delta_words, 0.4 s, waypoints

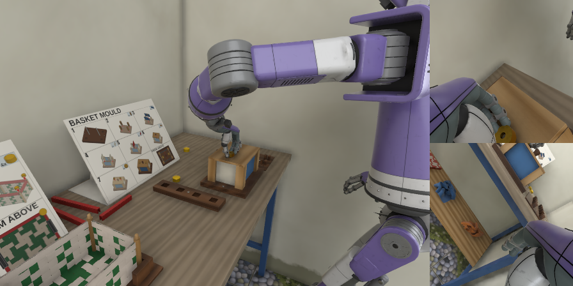R 603 534 876, -6 93 35, -96 -15 25, 96, tips 15 -12 123, 21 106 124, 4 106 125, -13 107 122. L 71 366 864, 6 99 8, -63 10 -77, 21, tips 15 -28 124, 24 -65 125, 5 -63 125, -10 -42 56. Base. Camera 1303, 1 36 93, 100 -4 0

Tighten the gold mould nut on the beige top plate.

R right 0t500500500i500500500r500500500 L up 2 cw 39 close 15t501482495i498510497m500508497r500500500 B500500500
